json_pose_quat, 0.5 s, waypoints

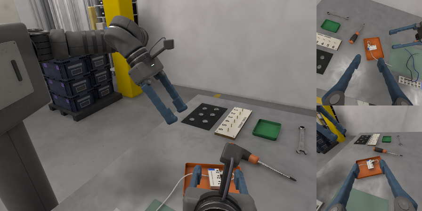R 667 -98 120, 8 90 -42, 100 -8 3, 68. L 564 59 190, 55 -18 -81, -30 -95 1, 55. Camera 624 -430 458, -19 87 -44, 98 18 -8
{"right": {"position": [0.667, -0.098, 0.120], "rotation": [0.356, -0.615, -0.577, -0.402], "gripper": 0.068}, "left": {"position": [0.564, 0.059, 0.190], "rotation": [0.052, 0.941, -0.144, 0.302], "gripper": 0.055}}

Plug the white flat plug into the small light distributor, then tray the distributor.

{"done": true}
